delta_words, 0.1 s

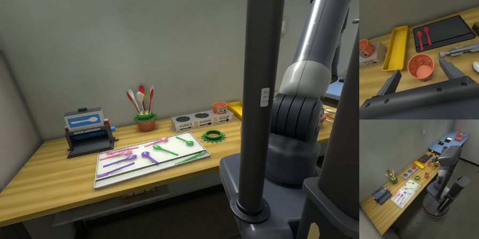R 526 324 916, -23 65 73, 95 0 30, 95. Base. Camera 468, -4 39 92, 100 9 0

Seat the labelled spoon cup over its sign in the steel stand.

R left 3 down 16 away 11 tipaway 1 ccw 1 B500500500
